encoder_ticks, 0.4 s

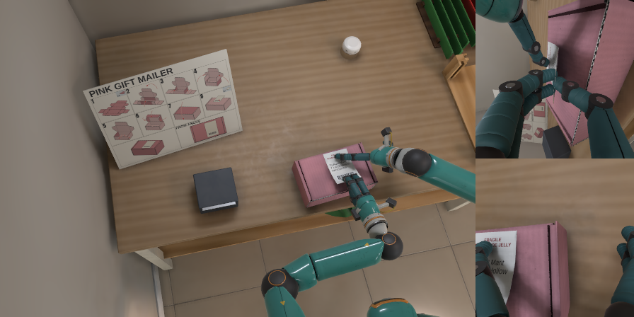R joints 54 53 -41 98 49 -66 146, 601 -213 870, 54 17 -82, -6 -97 -24, 126, tips 0 -89 137, 12 88 138, -12 88 138. L joints 70 9 -72 95 -8 -93 87, 518 -119 913, 90 -7 -42, -42 2 -91, 0, tips 0 6 145, 12 -5 146, -12 -6 146. Torso joints 470. Base. Camera 281 317 2146, 32 -12 -94, -35 -94 0
2662,2649,1585,3163,2606,1294,3712,126,0,-89,137,12,88,138,-12,88,138,2849,2148,1224,3125,1962,992,3033,0,0,6,145,12,-5,146,-12,-6,146,470,0,0,2048

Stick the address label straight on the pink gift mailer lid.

2646,2636,1579,3148,2587,1314,3709,126,0,-89,136,12,88,137,-12,88,137,2849,2148,1224,3124,1961,993,3034,0,0,-16,131,12,14,137,-12,10,138,470,0,0,2048
